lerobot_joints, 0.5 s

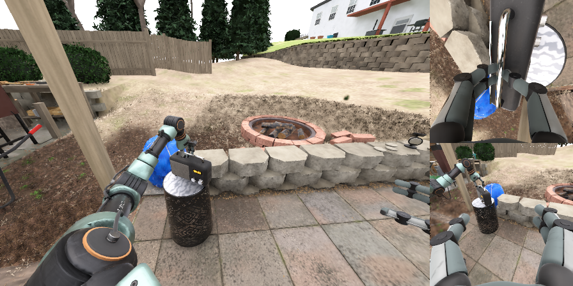R joints 40 20 101 90 -86 54, 576 -116 832, 27 94 -21, 96 -27 0, 113, tips 0 -65 146, 12 64 147, -12 65 147. L joints 37 57 76 49 -97 1, 560 620 658, 36 10 -93, -90 -24 -37, 4, tips 0 9 145, 12 -12 146, -12 -12 146. Torso joints 317. Head 40 28. Camera 124 61 1106, 67 57 -47, 64 -77 0
{"right_j1.pos": 40.5, "right_j2.pos": 20.3, "right_j3.pos": 100.9, "right_j4.pos": 90.0, "right_j5.pos": -86.1, "right_j6.pos": 53.6, "right_grip.pos": 89, "right_thumb_x.pos": 0.0, "right_thumb_y.pos": -65.4, "right_thumb_z.pos": 145.9, "right_index_x.pos": 11.5, "right_index_y.pos": 64.3, "right_index_z.pos": 146.8, "right_middle_x.pos": -11.5, "right_middle_y.pos": 64.7, "right_middle_z.pos": 146.6, "left_j1.pos": 37.3, "left_j2.pos": 56.8, "left_j3.pos": 75.7, "left_j4.pos": 48.8, "left_j5.pos": -96.6, "left_j6.pos": 1.4, "left_grip.pos": 3, "left_thumb_x.pos": 0.0, "left_thumb_y.pos": 9.0, "left_thumb_z.pos": 145.2, "left_index_x.pos": 11.5, "left_index_y.pos": -11.6, "left_index_z.pos": 146.5, "left_middle_x.pos": -11.5, "left_middle_y.pos": -11.9, "left_middle_z.pos": 146.3, "t1.pos": 317.0, "pan.pos": 40.0, "tilt.pos": 28.0}

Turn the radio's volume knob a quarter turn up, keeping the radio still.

{"right_j1.pos": 40.3, "right_j2.pos": 20.5, "right_j3.pos": 101.0, "right_j4.pos": 90.3, "right_j5.pos": -85.9, "right_j6.pos": 53.5, "right_grip.pos": 90, "right_thumb_x.pos": 0.0, "right_thumb_y.pos": -65.3, "right_thumb_z.pos": 146.0, "right_index_x.pos": 11.5, "right_index_y.pos": 64.6, "right_index_z.pos": 146.7, "right_middle_x.pos": -11.5, "right_middle_y.pos": 65.1, "right_middle_z.pos": 146.5, "left_j1.pos": 38.9, "left_j2.pos": 57.3, "left_j3.pos": 76.2, "left_j4.pos": 48.9, "left_j5.pos": -98.3, "left_j6.pos": 1.5, "left_grip.pos": 0, "left_thumb_x.pos": 0.0, "left_thumb_y.pos": -11.0, "left_thumb_z.pos": 134.2, "left_index_x.pos": 11.5, "left_index_y.pos": 4.1, "left_index_z.pos": 139.2, "left_middle_x.pos": -11.5, "left_middle_y.pos": 3.8, "left_middle_z.pos": 139.2, "t1.pos": 317.6, "pan.pos": 40.0, "tilt.pos": 28.0}
